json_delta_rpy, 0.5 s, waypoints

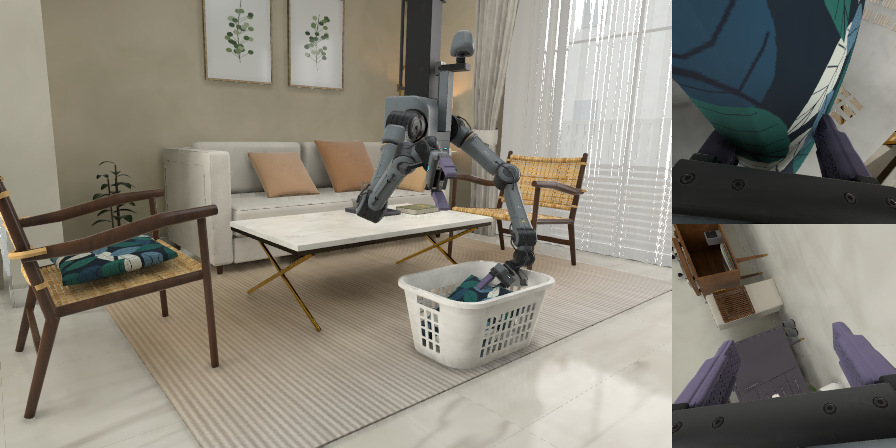R 397 -699 684, 55 -70 -46, -28 36 -89, 94. L 309 15 201, -59 -40 -70, -34 -67 67, 66. Base. Camera 847 -1874 815, -55 81 -18, 83 56 1

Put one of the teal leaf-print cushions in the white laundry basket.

{"right": {"position": {"x": 0.2, "y": 0.0, "z": 0.0}}, "left": {"position": {"x": 0.5, "y": 1.0, "z": -2.4}, "rotation": {"roll": -1.2, "pitch": -0.2, "yaw": 0.1}, "grip": 0.61}, "base": {"forward": 0.1, "left": 0.2, "turn_left": 0.0}}
